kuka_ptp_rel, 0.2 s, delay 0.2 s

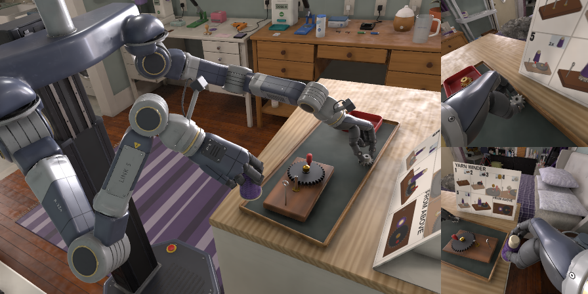R joints 13 53 -39 109 30 -100 64, 506 -34 206, 6 51 -86, 99 -13 0, 27, tips 15 25 124, 26 66 125, 5 69 125, -10 43 56, -22 41 51. L joints 51 62 -75 67 29 -57 88, 678 356 32, 39 -26 -88, -55 -84 0, 9, tips 15 -29 124, 15 -62 125, 7 -44 73, -10 -40 66, -21 -39 59. Torso joints 576. Base. Camera 791 -503 655, -49 66 -57, 85 52 -12

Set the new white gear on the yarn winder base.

R: GRIP(12.4)
R: SET_index({index_x -0.4, index_y -1.0, index_z -0.4})
L: PTP_REL {A1 0.12, A2 0.99, A3 0.94, A4 1.04, A5 0.87, A6 -1.68, A7 -0.65}
L: GRIP(0.0)
L: SET_middle({middle_x 0.1, middle_y -0.2, middle_z -2.6})
L: SET_ring({ring_x 0.0, ring_y 0.0, ring_z -1.7})
L: SET_little({little_x 0.8, little_y -1.1, little_z -0.8})
